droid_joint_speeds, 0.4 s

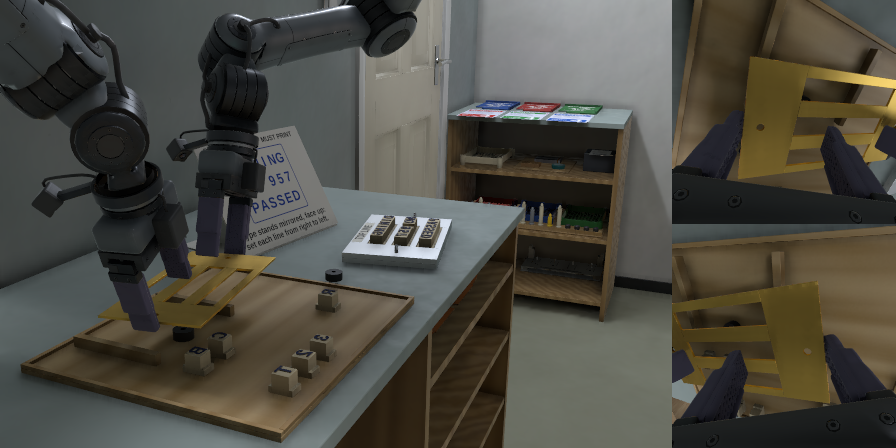R joints 40 29 -76 103 -66 -31 -45, 318 -15 85, -6 34 -94, 15 -93 -35, 76. L joints 70 50 -122 120 -30 -25 -30, 291 145 84, 6 -35 -94, 16 -92 35, 77. Torso joints 580. Base. Camera -206 748 382, 41 -87 -28, -91 -42 -1

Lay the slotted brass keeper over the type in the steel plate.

[-0.02, 0.04, -0.01, 0.05, 0.01, -0.01, -0.02, 0.21, -0.04, -0.01, 0.00, 0.06, 0.03, -0.11, 0.03, 0.21, 0.000, 0.000, 0.000, 0.000]
